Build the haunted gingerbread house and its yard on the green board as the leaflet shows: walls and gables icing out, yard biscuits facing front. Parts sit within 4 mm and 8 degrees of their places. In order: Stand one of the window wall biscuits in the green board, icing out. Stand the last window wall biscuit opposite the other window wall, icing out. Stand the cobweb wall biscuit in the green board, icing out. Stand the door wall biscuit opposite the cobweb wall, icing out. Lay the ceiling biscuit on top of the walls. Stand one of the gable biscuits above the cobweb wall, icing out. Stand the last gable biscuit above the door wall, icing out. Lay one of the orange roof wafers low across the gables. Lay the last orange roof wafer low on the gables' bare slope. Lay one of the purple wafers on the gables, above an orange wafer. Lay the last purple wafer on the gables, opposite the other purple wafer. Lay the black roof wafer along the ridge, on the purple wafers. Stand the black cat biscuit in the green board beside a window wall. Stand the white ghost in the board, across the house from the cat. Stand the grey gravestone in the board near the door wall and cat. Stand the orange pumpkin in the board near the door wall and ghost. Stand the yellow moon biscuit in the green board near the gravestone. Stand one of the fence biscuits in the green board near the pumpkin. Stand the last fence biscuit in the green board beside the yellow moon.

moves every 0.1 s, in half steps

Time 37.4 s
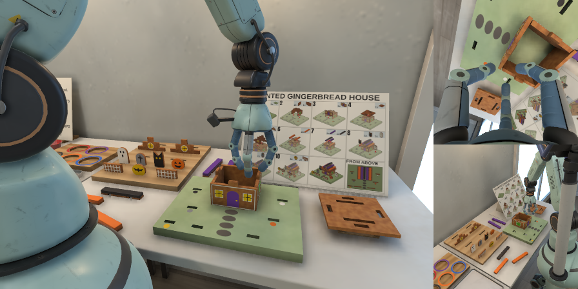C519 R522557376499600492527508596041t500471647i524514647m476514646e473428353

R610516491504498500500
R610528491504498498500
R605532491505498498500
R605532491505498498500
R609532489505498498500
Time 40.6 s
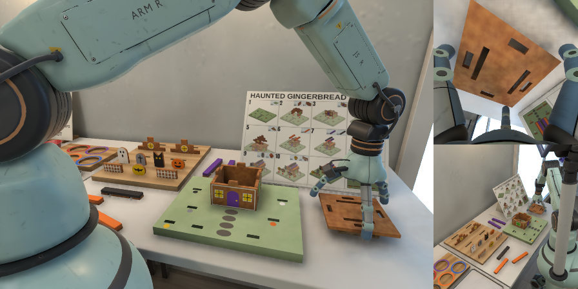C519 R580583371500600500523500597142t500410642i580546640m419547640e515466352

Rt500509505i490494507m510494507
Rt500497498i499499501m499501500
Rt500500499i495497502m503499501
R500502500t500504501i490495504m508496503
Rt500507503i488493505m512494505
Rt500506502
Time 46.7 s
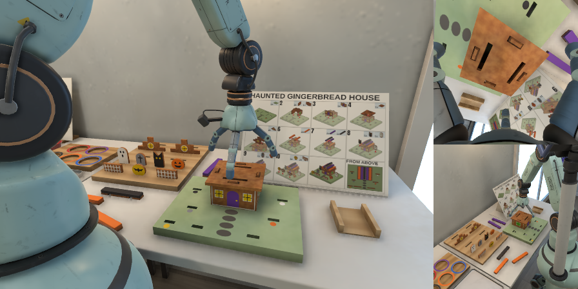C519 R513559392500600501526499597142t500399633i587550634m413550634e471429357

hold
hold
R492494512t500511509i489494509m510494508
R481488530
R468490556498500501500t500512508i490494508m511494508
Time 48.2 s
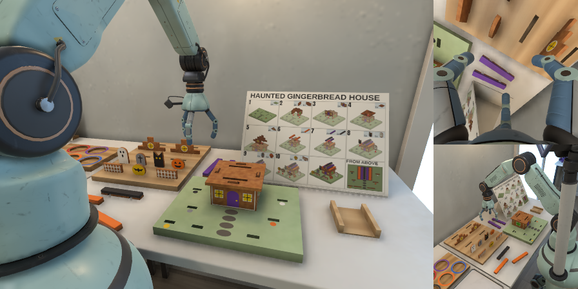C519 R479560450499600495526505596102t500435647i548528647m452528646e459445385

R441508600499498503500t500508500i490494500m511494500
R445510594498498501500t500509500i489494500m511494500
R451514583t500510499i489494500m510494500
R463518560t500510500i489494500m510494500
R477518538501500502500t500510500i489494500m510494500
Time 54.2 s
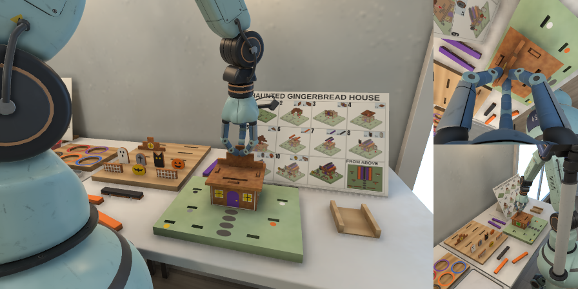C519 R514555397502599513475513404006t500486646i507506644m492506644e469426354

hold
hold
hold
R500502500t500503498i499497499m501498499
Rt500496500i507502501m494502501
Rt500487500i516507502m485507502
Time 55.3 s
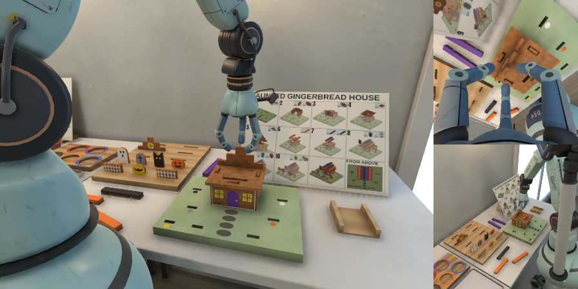C519 R513548397502599513477513404044t500470646i525515647m474515646e465424351

R459452542498454501500
R433472566498430501500
R421494583498416501500
R417512584500410500500
R417522584500410500500
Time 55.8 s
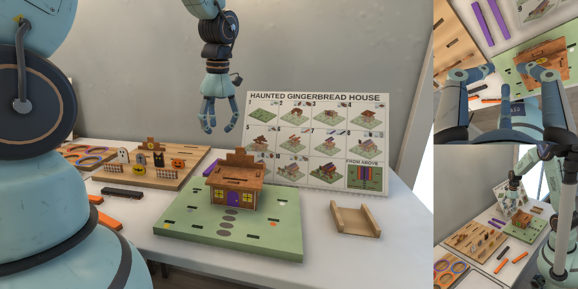C519 R498542412496599510531511406044t500470646i526515647m474515646e459424355

R417524584500410500500
R413526586501408502500
R413526586501408502500
R417524584500412500500
R415526585500410500500
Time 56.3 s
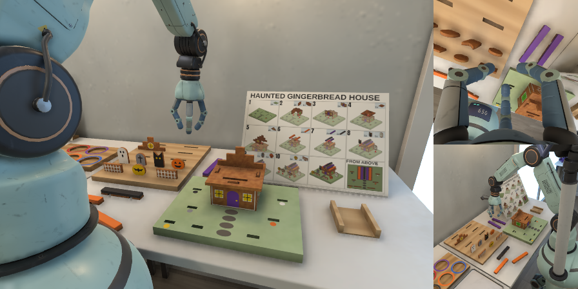C519 R473548437491600502594509469044t500470646i526515647m474515646e456433372

R415526585501410502500
R414526588503408501500
R417524584503412501500
R414524583502412499500
R416524583502412499500
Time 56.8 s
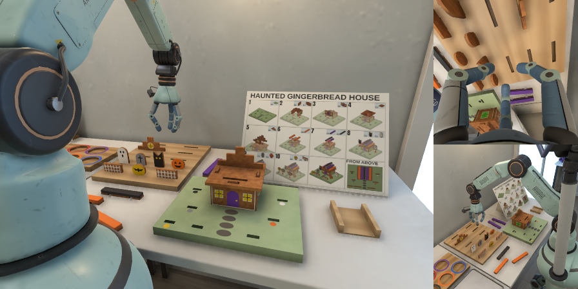C519 R451555460493600495586508550044t500470646i526515647m474515646e447447390

R416526583503410501500
R423528578503416501500
R432528569503426501500
R448528551503446501500
R466526532503466501500
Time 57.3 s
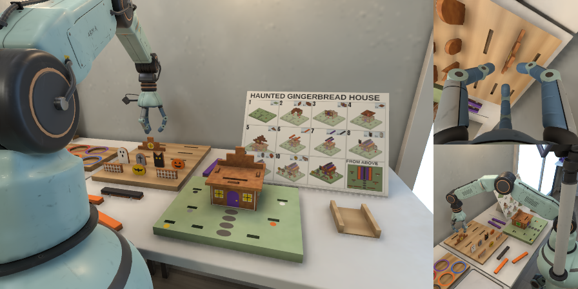C519 R431562480498600493532507594044t500470646i526515647m474515646e436468404

R485514515503484501500
hold
hold
hold
R500518500t500505501i494496500m505498501
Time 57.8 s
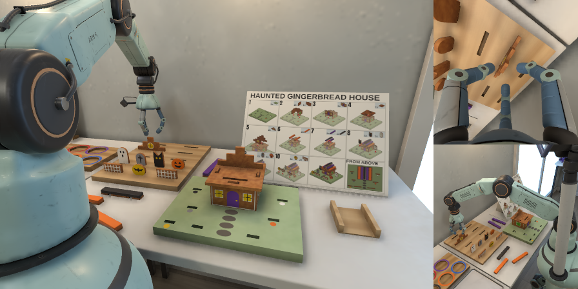C519 R429564482498600494525507596044t500470646i526515647m474515646e435471405

R500534500t500511501i489493500m510495501
R500542500498500501500t500511500i489493499m510494500
R500538500t500513499i490494499m511493499
R502526499t500504499i495497498m505497498
Rt500504500i496498500m504498500
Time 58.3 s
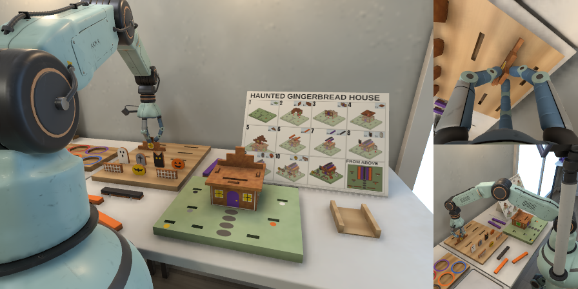C519 R429573482498600493525508596015t500484646i513507646m486508646e435476407

Rt500501499i498499499m503499499
Rt500505498i494497497m506497497
Rt500506497i493496496m507496496
Rm506496497
R498496501i497496498m503497498
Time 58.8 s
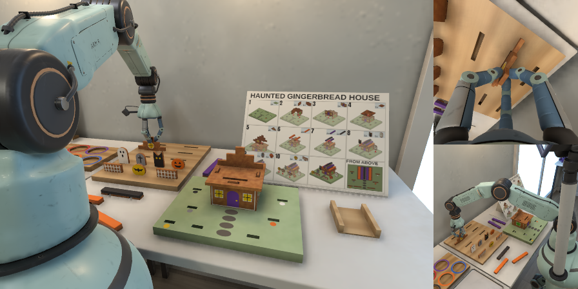C519 R429573482498600493526507596008t500486646i508506644m491506644e435476407

R498482501i497497498m503497498
R503468497
R518460477
R537458455
R554456435
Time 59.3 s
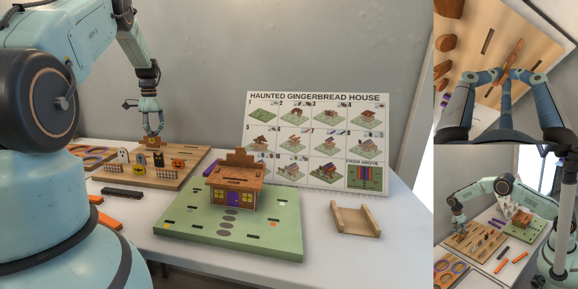C519 R433565477498600493526507596007t500486646i508506644m492506644e437466403

R565460419500500500500
R569462413
R573464411
R570466415499502498500
R571464412
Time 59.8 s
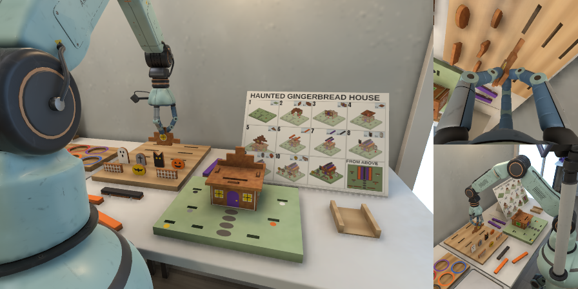C519 R451555454498600494526506596007t500486646i508506644m492506644e446444387

R571464412
R570466415
R572466414
R572464414
R570464415
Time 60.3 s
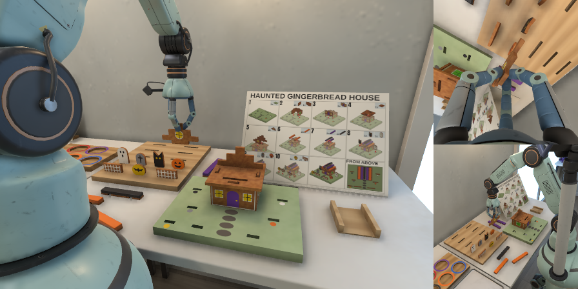C519 R470546430499600495526506596007t500486646i508506644m492506644e452430368

R572466414500500500500
R572466414
R571464412
R573464411497502499500
R572466414
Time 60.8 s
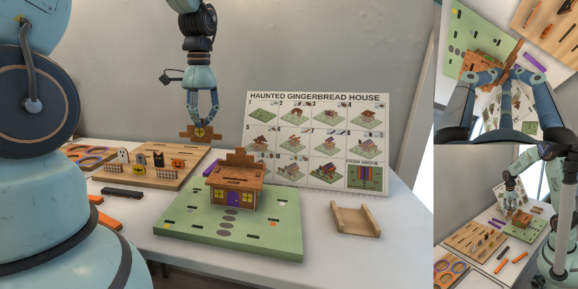C519 R489537406498600495527505596007t500486646i508506644m492506644e454421351

R572468414
R572474416499500498500
R571498417
R563528424
R541560454
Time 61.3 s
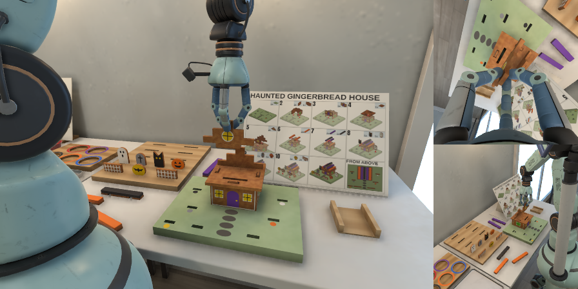C519 R507535383499600495527505596007t500486646i508506644m492506644e456419343

R517580484
R504574498
R501552502
R500526500
hold
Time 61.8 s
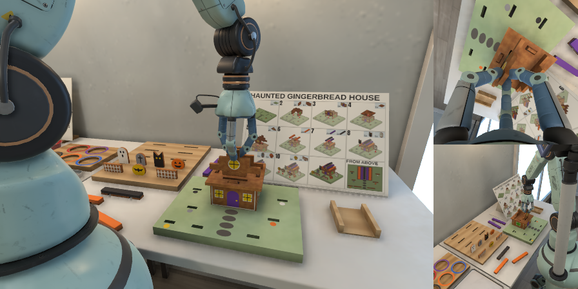C519 R510550381499600494527506596007t500486646i508506644m492506644e464423350

hold
hold
R501506502498500501500
R503510503496498502500
R503510503
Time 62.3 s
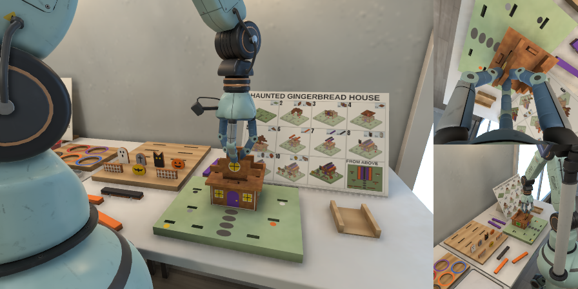C519 R510552382499600493526507596007t500486646i508506644m492506644e465424351

R501510502
R500510500
R500512500
R500512500
R500512500
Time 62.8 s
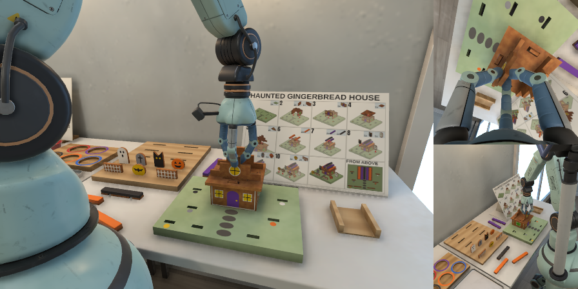C519 R510555382499600493526507596007t500486646i508506644m492506644e467425353

R500508500
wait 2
Rt500504499m502498499
R500502500t500501500i499499500m501499500
Rt500499500i501501500m499501500
R500498500t500497500i503502500m497502500
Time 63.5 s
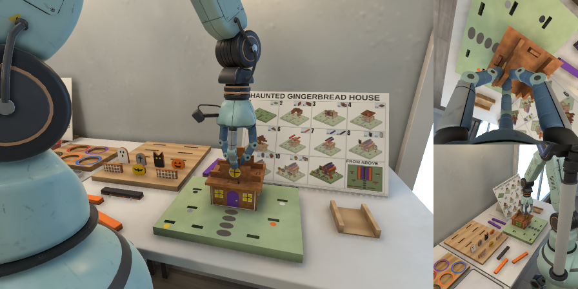C519 R510555382499600493526507596008t500485646i508507644m492507644e468426353

R500484500t500495499i505503500m495503500
R498466501t500482500i518509502m483509502
R492450501t500481500i521510502m480510502
R479444503t500485501m482508502
R446458506i510505501
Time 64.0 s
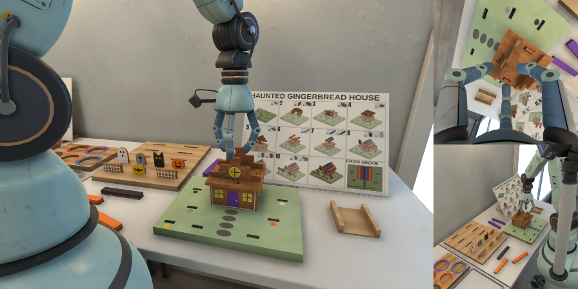C519 R508546382499600493526507596049t500466646i527516646m473516646e461422348

R412480512
R395504515t500499500m498501500
R391524515
R391536515i501500500
R391538515501502502500
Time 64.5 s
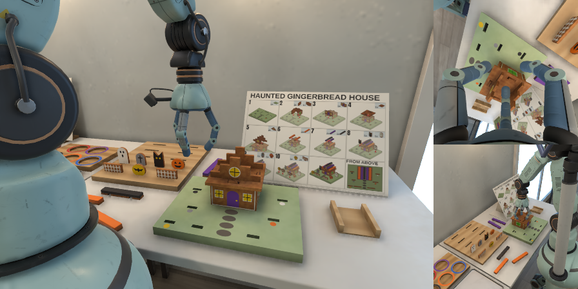C519 R481548386499600493526507596057t500463646i531518647m468518646e450419345

R393538514
R390538513
R389538516
R389540516
R388540514
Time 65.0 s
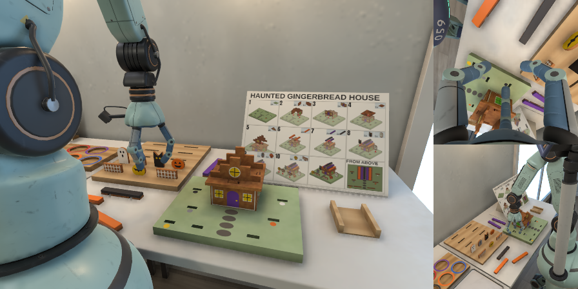C519 R452558390499600493527507596058t500463646i532518647m468518646e445420352

R391538515
R391538515503502501500
R389540516
R391540515
R391542515
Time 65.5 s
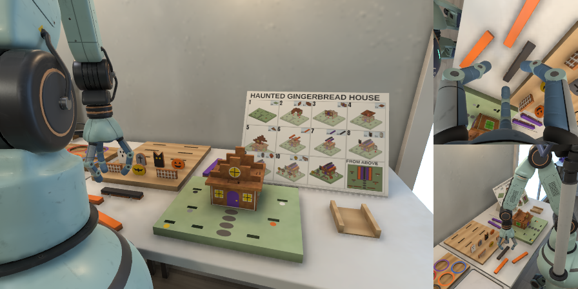C519 R422568394499600494528506596058t500463646i532518647m468518646e434426365

R400540515
R412538514
R434536509
R459532505
R482518504
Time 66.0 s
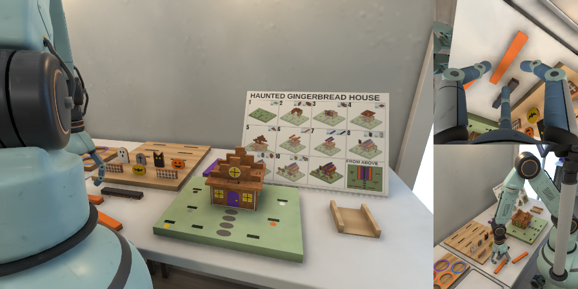C519 R402578397499600494528506596058t500463646i532518647m468518646e421435375

R495506502
hold
hold
R495516502t500512500i490494500m510494500
R491532504500502500500
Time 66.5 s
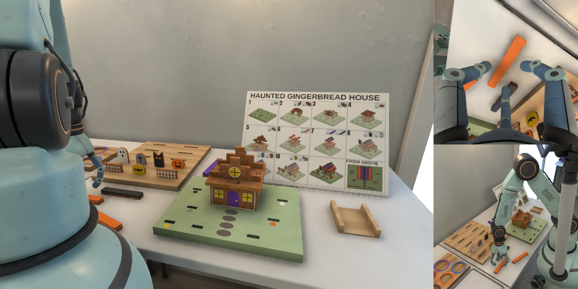C519 R401579398498600494528506596057t500463646i532518647m469518646e419436376

R495538502t500512500i489494500m510494500
R498534501t500501499i498499499m502499499
R500520500t500504499i495497498m505497498
R500508500t500501500i499499500m501500500
Rt500505499i495497499m505497499
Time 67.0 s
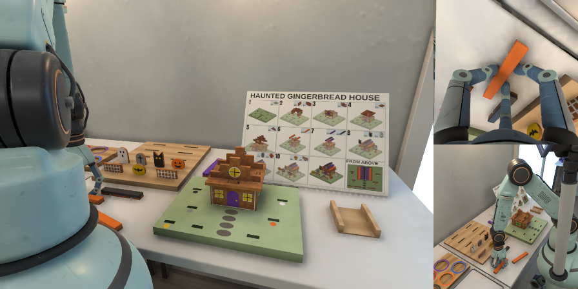C519 R400586398498600494529506596032t500476646i521512646m480512646e417441381

hold
Rt500503499m503498499
Rt500503499
R502498499
R504484498500498500500
R511466500500494500500m502498499
R539452498500482500500
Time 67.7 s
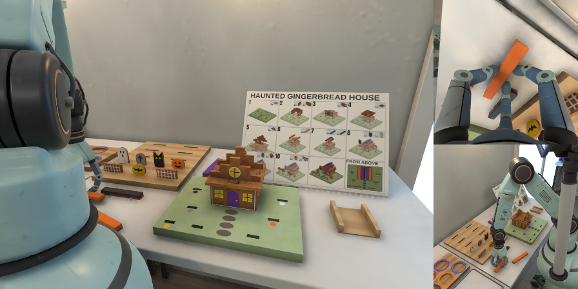C519 R401583398498600494527506596028t500477646i518511645m481511645e419438379

R568448496500468500500
R593452494500456500500
R606462493500450500500
R613468494498446501500
R613470494499444498500i499497499m501497499
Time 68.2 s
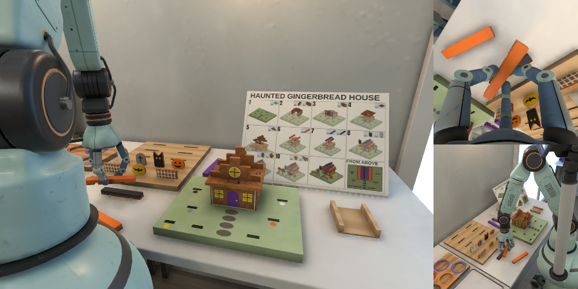C519 R425571396500600494487506599028t500477646i518511645m482511645e435428369

R615470493499444498500
R615472493499446498500
R616472495499446498500
R616472495499444498500
R616472495501444497500
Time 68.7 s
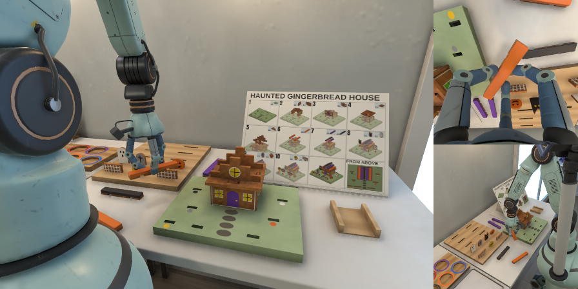C519 R457563394503600495440506580028t500477646i518511645m481511645e447424359

R615472493501446497500
R615472493499446498500
R616474495499444498500
R609476496501446497500
R594484496501456497500
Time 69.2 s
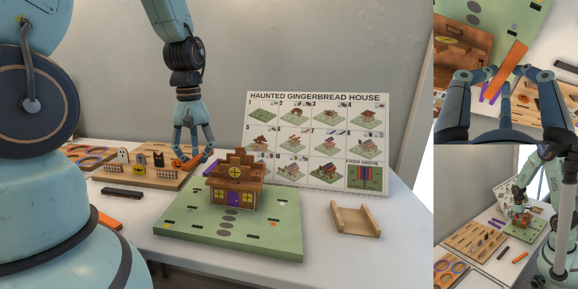C519 R487556392505600498409505541028t500477646i518511645m481511645e456422353

R568500496499468498500
R537516499499482498500
R513514501
Rt500504499i500497500m500498500
hold
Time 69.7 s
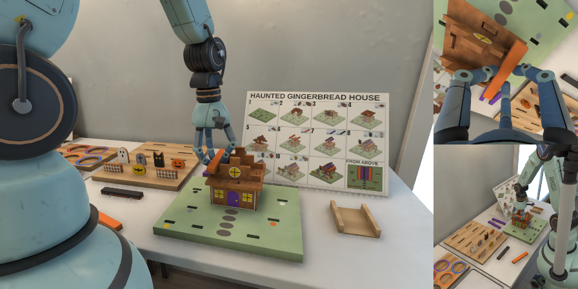C519 R497558392506600499404506526028t500477646i519510645m481511645e460424355

hold
R504504500499500498500
R507506497
R505508498
R502510499
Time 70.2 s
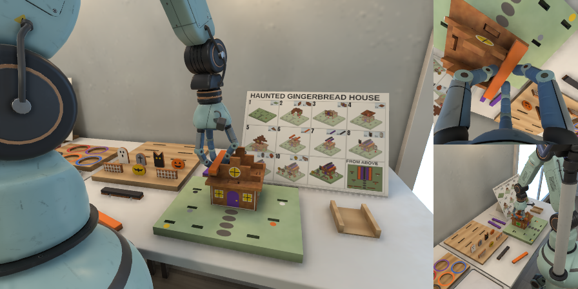C519 R498559391507600499404507526029t500477646i519510646m481511646e461425356

R500510500
R498508501
hold
R500502500
hold
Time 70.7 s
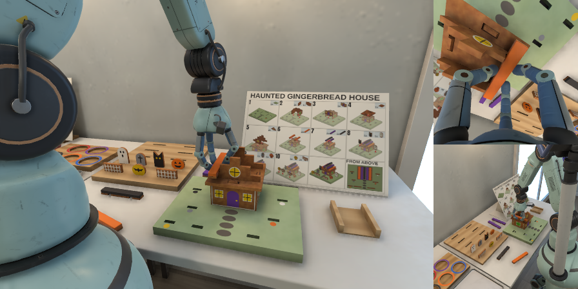C519 R498560391507600499404507526029t500477646i519511646m481511646e462425357

hold
Rt500503499i499498500
R500502500t500501500i500499500m500499500
Rt500499500i501501500m499501500
R500498500t500497500i503502500m497502500
R500484500t500495500i505503500m495503500
R500466500501500502500t500487500i512507501m488506501
R500448500501500506500t500489500
R502438499501500508500m492504501
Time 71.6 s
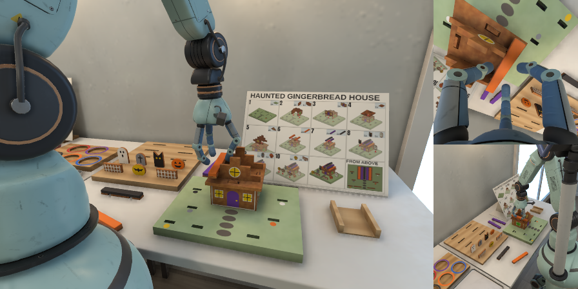C519 R498554391505600499404505526051t500465647i528516647m472516646e459423352

R502442499501500508500
R501458502501500508500
R501476502
hold
hold
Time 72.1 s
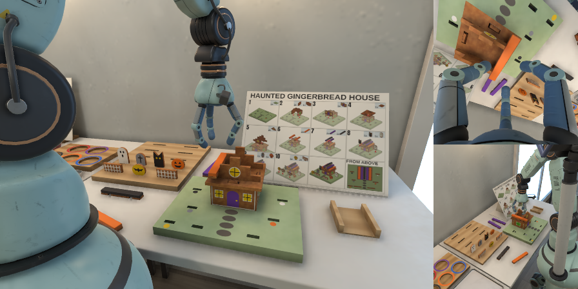C519 R498544391500600500403500526057t500463647i531518647m469518647e456420347

hold
B495499500
B483497500
B469493500
B459490499
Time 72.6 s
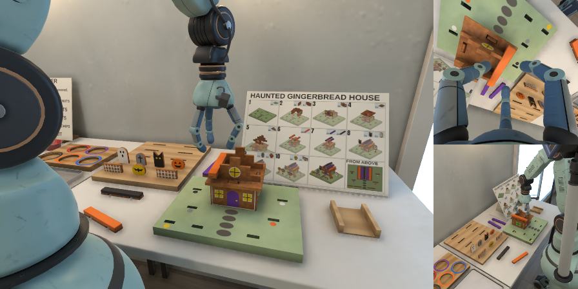C519 R497544383500600500403500526057t500463647i531518647m469518647e456420340

B456490499
B463492499
B479495500
hold
hold
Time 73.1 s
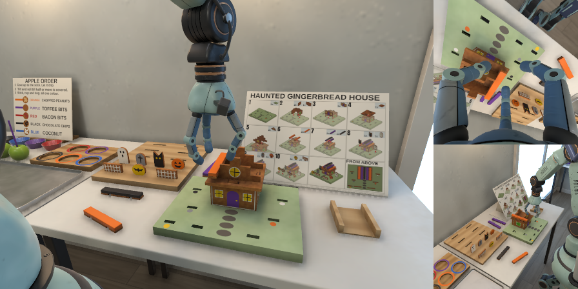C519 R497544369500600500403500526057t500463647i531518647m469518647e455420324

hold
hold
hold
hold
hold
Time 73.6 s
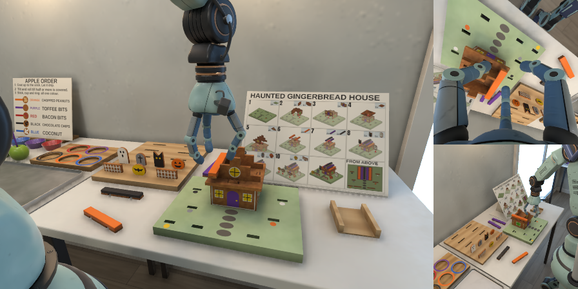C519 R497544369500600500403500526057t500463647i531518647m469518647e455420325

R489498500500508500500
R474498500500520500500
R457506501499534498500
R443518503499544498500
R433528505499552498500
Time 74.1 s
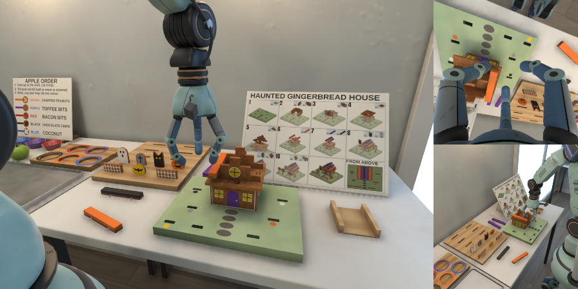C519 R487546370501600500414501552057t500463647i531518647m469518647e452419324

R425534504499558498500
R423536503497560499500
R421538504497562499500
R424536505500560500500
R423538503500560500500
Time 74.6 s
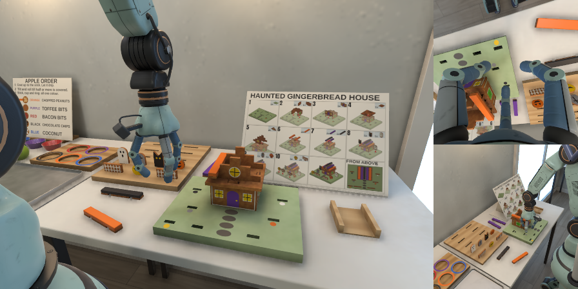C519 R466557371502600497455503589057t500463647i531518647m469518647e448420329

R422538501498560501500
R425536502498560501500
R424538505498562501500
R424538505500562500500
R424538505498562501500
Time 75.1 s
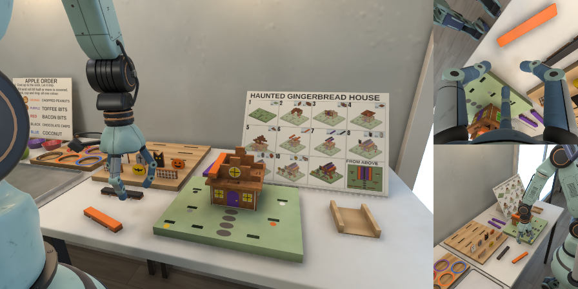C519 R447566372500600496503504600057t500463647i531518647m469518647e444424339

R423538503498560501500
R427540503498556501500
R436540504500552500500
R456536504501538502500
R470530502501524502500
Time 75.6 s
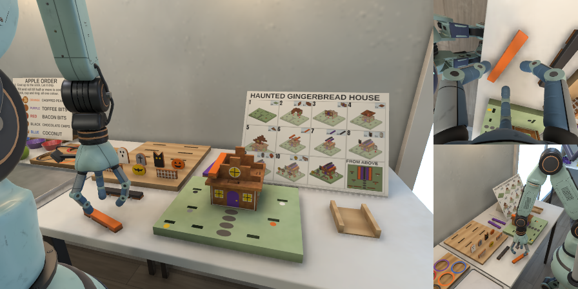C519 R429576373498600495549506587057t500463647i531518647m469518647e436431351

R485518500501512502500
hold
hold
hold
R497514503498502501500t500512500i489494500m511494500
